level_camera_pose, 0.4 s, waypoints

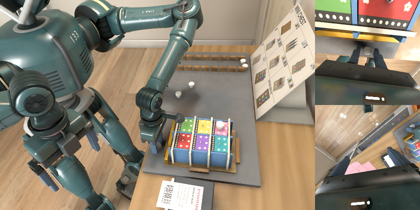R -236 449 312, 0 100 0, 60 0 80, 110. L -78 674 526, 0 100 0, -34 0 -94, 37. Base. Camera 706, -8 68 73, 99 11 0
R441612328500600500560500580110 L481668381500600500466500406037 B500500500

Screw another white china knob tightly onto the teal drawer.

L481669381500600500466500406016
